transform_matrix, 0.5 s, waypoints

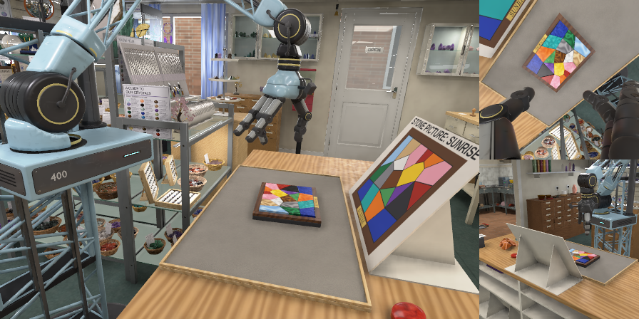R 527 365 202, -2 -1 -100, -57 -82 2, 92, tips 0 -59 176, 30 118 162, 0 57 178, -30 123 159. Camera 797 -408 383, -44 85 -30, 88 47 4
matrix: 0.822 -0.570 -0.016 0.527 -0.570 -0.822 -0.014 0.365 -0.005 0.021 -1.000 0.202; gripper: 0.092; thumb: 0.000 -0.059 0.176; index: 0.030 0.118 0.162; middle: 0.000 0.057 0.178; ring: -0.030 0.123 0.159

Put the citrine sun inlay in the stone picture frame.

matrix: 0.822 -0.569 -0.020 0.527 -0.569 -0.822 -0.017 0.369 -0.007 0.025 -1.000 0.224; index: 0.030 0.121 0.160; middle: 0.000 0.056 0.178; ring: -0.030 0.125 0.157
